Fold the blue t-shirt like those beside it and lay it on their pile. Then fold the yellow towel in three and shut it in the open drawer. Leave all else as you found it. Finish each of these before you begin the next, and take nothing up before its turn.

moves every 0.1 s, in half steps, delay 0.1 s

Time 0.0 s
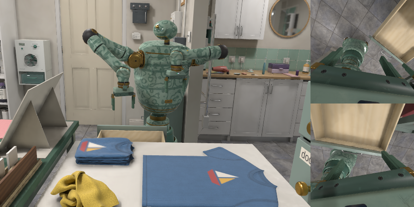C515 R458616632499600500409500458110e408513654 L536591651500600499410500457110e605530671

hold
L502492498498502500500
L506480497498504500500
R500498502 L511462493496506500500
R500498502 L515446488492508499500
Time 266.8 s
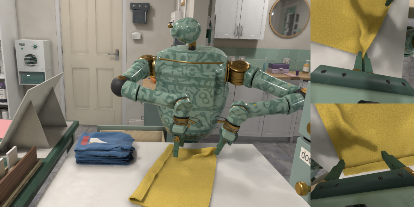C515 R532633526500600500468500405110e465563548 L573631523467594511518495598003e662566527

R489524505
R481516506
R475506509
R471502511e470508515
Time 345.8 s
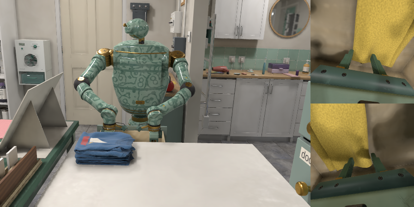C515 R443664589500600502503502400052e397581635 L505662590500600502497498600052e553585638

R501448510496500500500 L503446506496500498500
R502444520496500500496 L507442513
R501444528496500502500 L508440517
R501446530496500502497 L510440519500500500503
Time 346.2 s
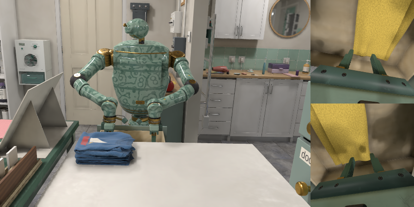C515 R444654591500600499502499400045e391576635 L505652591501600500497500600052e559580637

R503446532 L512440523
R504448537498500500496 L513442526
R504452543498500500500 L513446528
R503458547496500500495 L515448528
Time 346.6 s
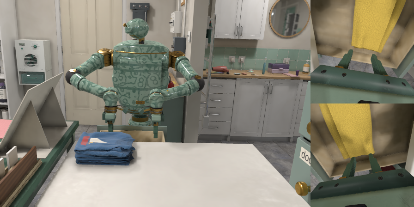C515 R445641598500600496502496400038e384569636 L508638597501600499497501600055e568572637

R503466551496500500500 L515452532
R504474557496500500495 L516460536
R504482559494500501500 L516466536502500500503
R504486563494500501495 L518470538
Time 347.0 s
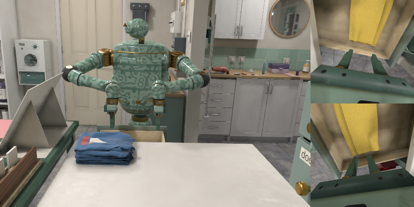C515 R445635608501600492502492400028e380566638 L511630602501600499497501600055e573568637

R504490563496500500500 L518472538
R504490563496500500494 L518474538
R504492561494500499500 L516474536
R504494561494500499495 L516474538500500500504
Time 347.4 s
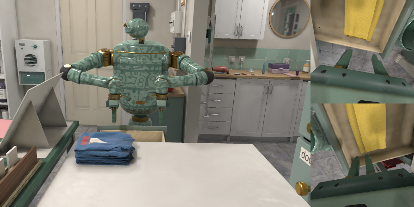C515 R446633620500599488502488401017e376565640 L514624610500600499497501600058e580563640

R504500563494500499500 L516476536
R504504561494500501496 L519476534
R504512561494500501500 L519480530
R504516559494498499493 L517480528502500498503
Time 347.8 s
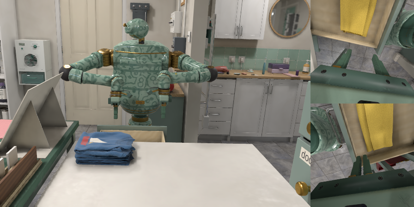C515 R447632635500598482502482402007e376567640 L518618619500600499497501600062e587559644

R503518553496500500500 L513484526
R501516544496500500500 L512486521
R503512532496500500500 L510490515
R504508524 L507492511
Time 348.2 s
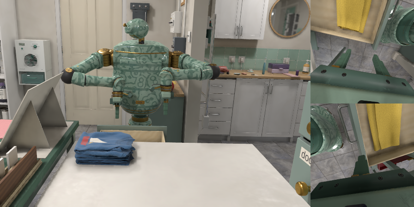C515 R448636644500598479502479402000e378571641 L521616623501600500497501600065e589557645

R501504514 L503494506
hold
hold
hold
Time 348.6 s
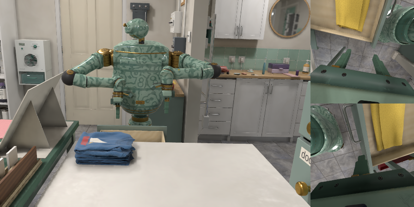C515 R448637648501598478502478402000e379572641 L522614624501600500497500600065e590556646

hold
hold
R498500500
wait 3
R500506500
R500512500
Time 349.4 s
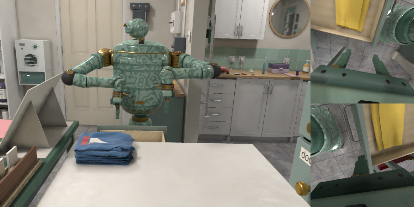C515 R448637647501598478502478402000e378572641 L522614624501600500497500600065e590556646

R500522500
R502528498
R502534498
R500540498498498500500
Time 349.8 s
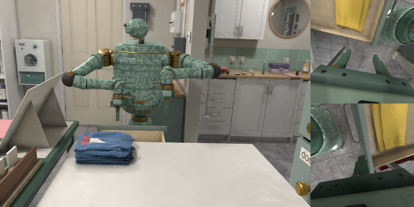C515 R448641647500598478502478402000e378575642 L522614624501600500497500600065e590556646

R500542498
R500540498
R500540498
R501540494
